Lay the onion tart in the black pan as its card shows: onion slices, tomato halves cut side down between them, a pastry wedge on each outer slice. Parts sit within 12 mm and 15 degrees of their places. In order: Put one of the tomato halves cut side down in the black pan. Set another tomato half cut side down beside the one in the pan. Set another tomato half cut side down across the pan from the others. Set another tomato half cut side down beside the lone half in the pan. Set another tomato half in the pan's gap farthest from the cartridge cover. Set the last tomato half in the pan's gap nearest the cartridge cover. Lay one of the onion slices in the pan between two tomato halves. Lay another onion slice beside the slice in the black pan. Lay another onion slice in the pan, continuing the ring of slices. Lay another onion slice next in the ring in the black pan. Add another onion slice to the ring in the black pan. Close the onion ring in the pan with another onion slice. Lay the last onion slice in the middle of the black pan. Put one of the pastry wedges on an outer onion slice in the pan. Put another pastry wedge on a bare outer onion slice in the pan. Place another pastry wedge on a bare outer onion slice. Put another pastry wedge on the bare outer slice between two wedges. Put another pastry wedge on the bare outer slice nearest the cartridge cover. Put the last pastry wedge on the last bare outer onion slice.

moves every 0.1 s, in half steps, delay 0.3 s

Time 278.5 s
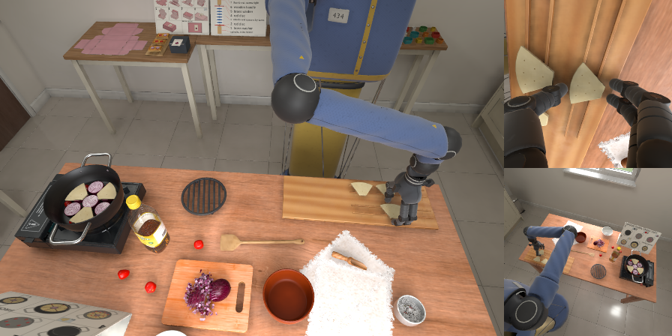C550 R623731396500600500512500401072t500452676i515547678m485546678e522608400

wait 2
Rt500508500i500492500m500492500
R504500502t500512500i500488500m500488500
Rt500512500i500488500m500488500
Rt500501500i500499500m500499500
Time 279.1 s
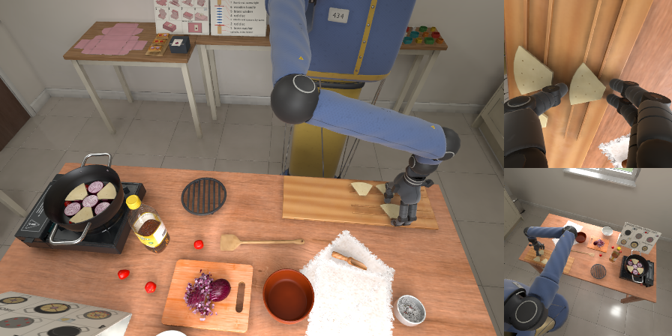C550 R623731396500600500512500401070t500453676i515546678m485545678e522608400

R501500503t500503499i500499499m500498499
hold
Rt500505499i500497499m500496499
Ri500497500
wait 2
R502490501
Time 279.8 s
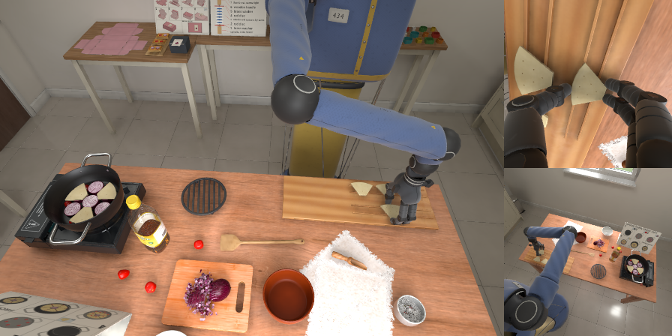C550 R623731396500600500512500401056t500460676i515539678m485538678e522608400

R502478501
R501458503e491494500
R494446503e481500501
R459446507e448498503
R421454511e412488506
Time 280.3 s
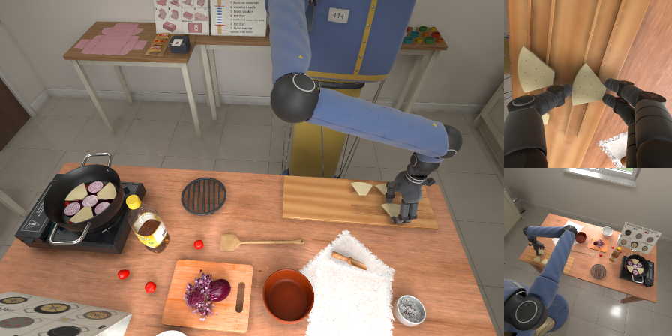C550 R623727396500600500512500401055t500460676i515539678m485538678e521606399

R399462513502498501500e402466508
R393468512e406446510
R395472513e414422512
R395476513504498502500e411430517
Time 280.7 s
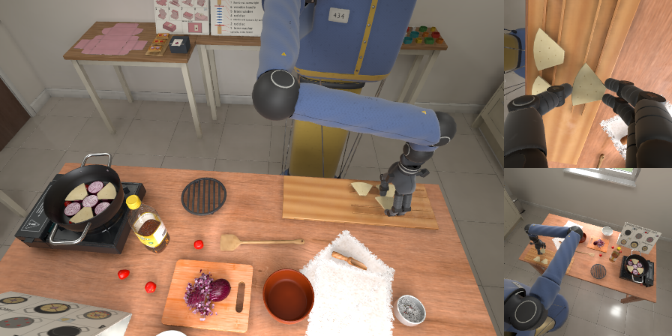C550 R608717398500600500513500401055t500461676i515538678m485537678e505602400

R395476513e404458525
R392478514504498502500e395480533
R391476511e396470536
R395482513504498502500e413444537
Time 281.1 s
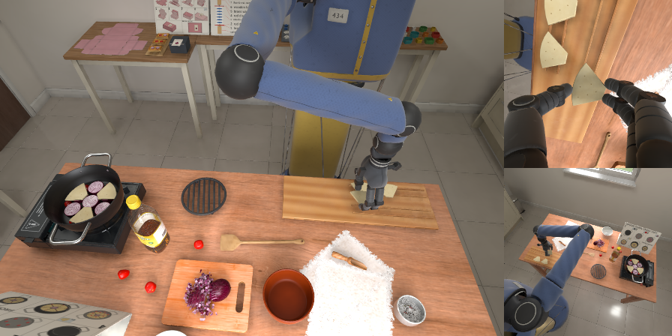C550 R585712400499600501514501401054t500461676i515538678m485537678e484589404

R394478510504498502500e411436542
R397478514e408462550
R395476513504498502500e403472556
R392480514e404482561
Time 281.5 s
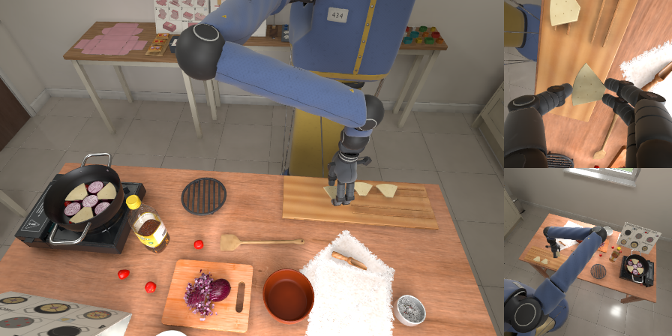C550 R561708402499600502516502401054t500461676i515538678m485537678e464579412

R393478512504498502500e407482565
R394482515e412486568
R397480514504498502500e415484572
R396480511t500503500i500497500m500497500e420486575
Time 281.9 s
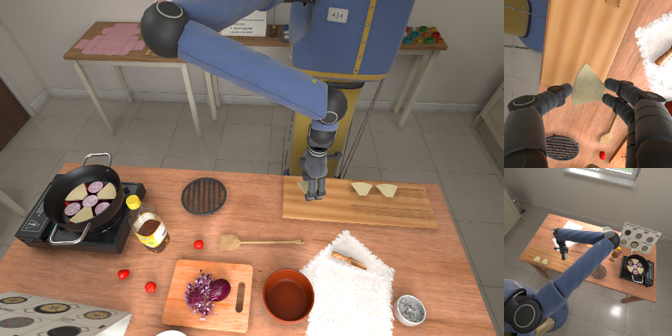C550 R537703405499600504517504402054t500461676i515538678m485537678e443574426

R396480511502498501500e422488580
R395480513504498502500e426486580
R394482515504498502500t500504500m500496500e432490581
R394482515e435490585
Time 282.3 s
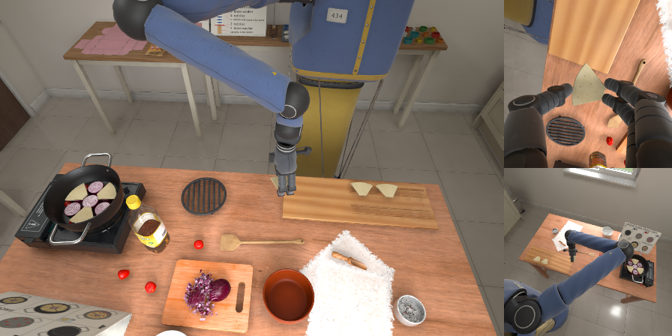C550 R513700406499600505518505402053t500461676i515537678m485537678e425570442

R395480513503498504500
R395480513
R394480510504498502500
R393480512e456498581
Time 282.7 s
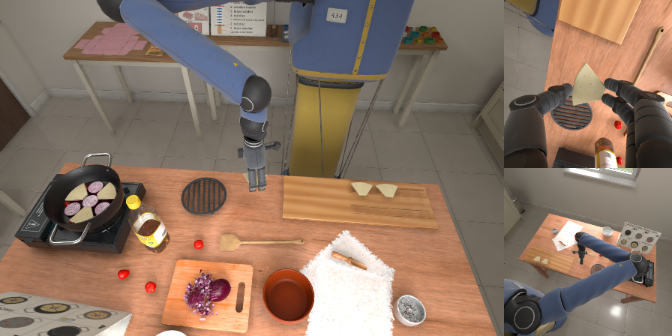C550 R490696409498600507520507402052t500462677i515537678m485536678e410567460

R394482510502498501500e464496574
R394480510503496504500t500505499i500496499m500496499e465498572
R394480510e470506568
R395482508503498504500e476502560
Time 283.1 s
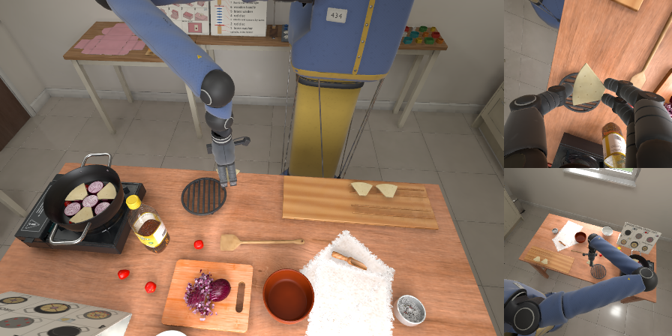C550 R466693411498600508521508403052t500462677i515537678m485536678e400567478

R395484508504498502500e478502556
R393482507e479508555
R394482506501498503500e485508544
R394482506503498504500e489504537
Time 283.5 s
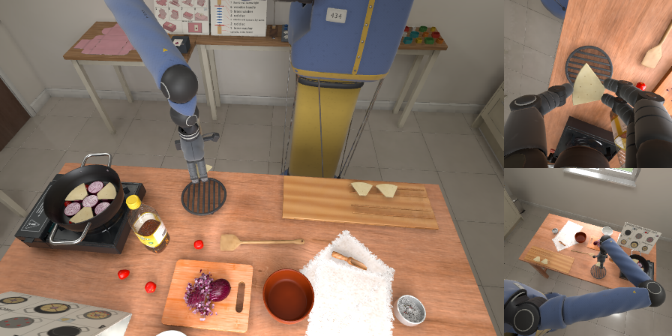C550 R442689412498599510524510403051t500462677i515536678m485536678e394567492

R395482504e491502534
R395482504503498504500e493502526
R393482503e496502516
R394484501501498503500e498502508
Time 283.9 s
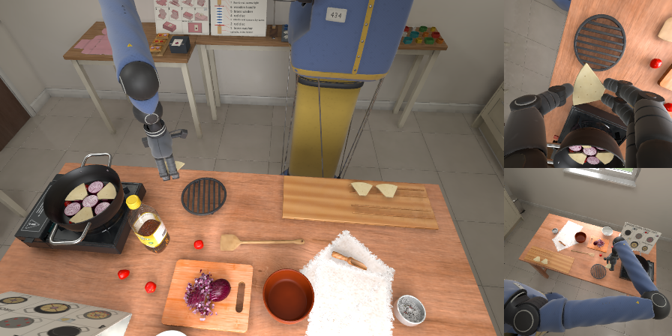C550 R418686413497599511525511404051t500463677i515536678m485535678e391568502

R394486498501498503500e499504502
R395486497503498504500e502500492
R395486495e504498484
R396486490501498503500e507494474
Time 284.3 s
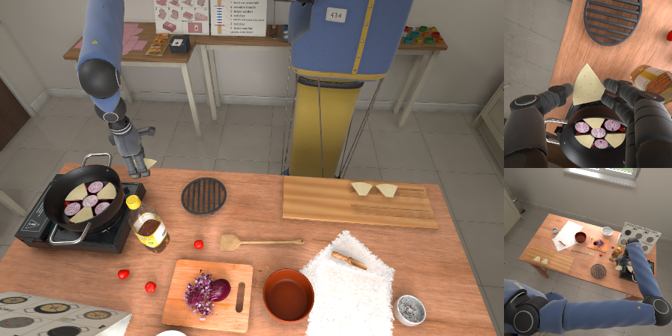C550 R394683412497599512526513404050t500463677i515536678m485535678e390568506

R396488486501498503500
R398488482
R413492479501498503500
R434496479
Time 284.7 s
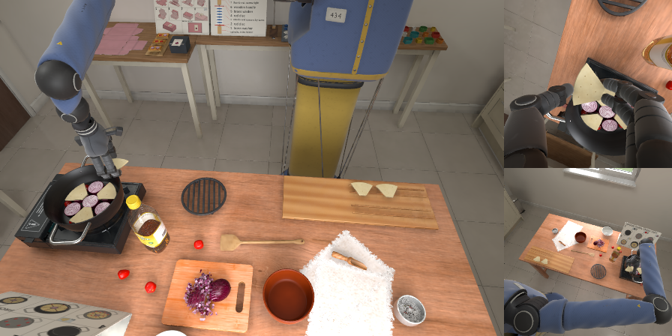C550 R370682410497599514527514405050t500463677i515536678m485535678e391567502

R455496482502498505500
R475496488
R491494495
R500494500
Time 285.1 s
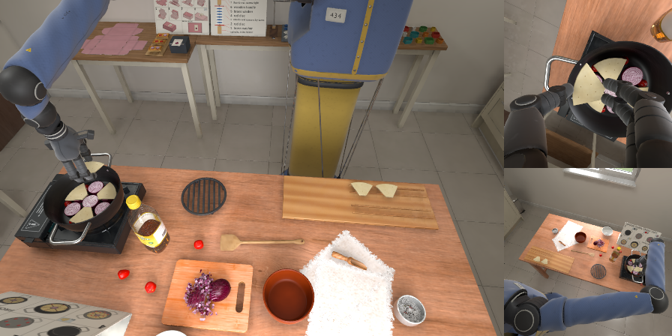C550 R354682406497599515528515405050t500463677i515536678m485535678e394567493

hold
hold
hold
hold
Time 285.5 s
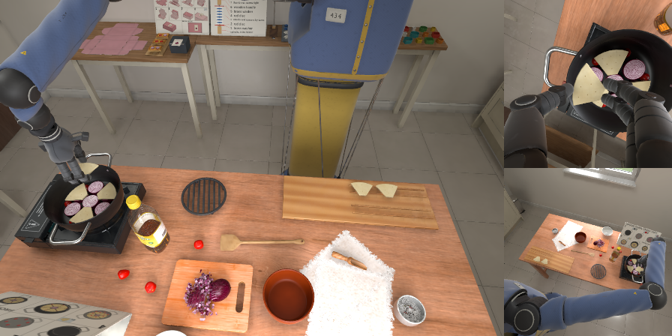C550 R352681405495599515528515405050t500463677i515536678m485535678e394567492

hold
hold
R504494502
hold
hold
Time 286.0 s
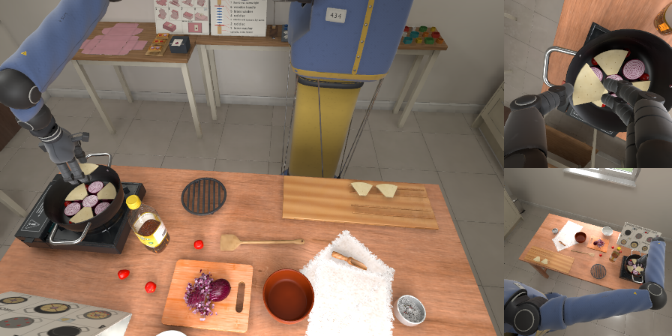C550 R352681405495599515528515405050t500463677i515536678m485535678e394567492

hold
R504516500500496500500
R506536497500494500500e507516474
R506544497500492500500e507518474
R504542497500492500500
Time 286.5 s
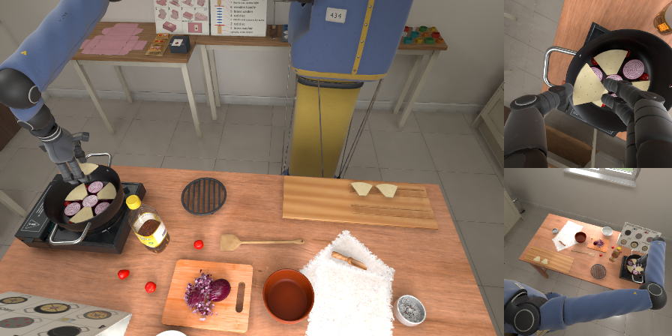C550 R352681405495599515529515405050t500463677i515536678m485535678e394568491

R502542501
R503540504
R503530504
R503520504
